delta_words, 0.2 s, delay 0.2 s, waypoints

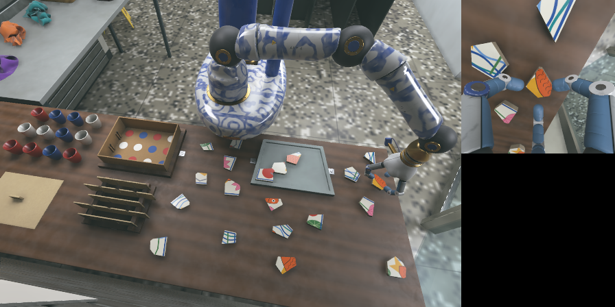R 528 724 336, -2 100 0, 92 1 -39, 49, tips 0 -33 134, 28 16 133, -28 16 133. Base. Camera 753, 0 85 53, 100 0 0

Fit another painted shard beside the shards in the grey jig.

R right 2 down 2 near 1 cw 1t500500499i500500500m499500500 B499500500
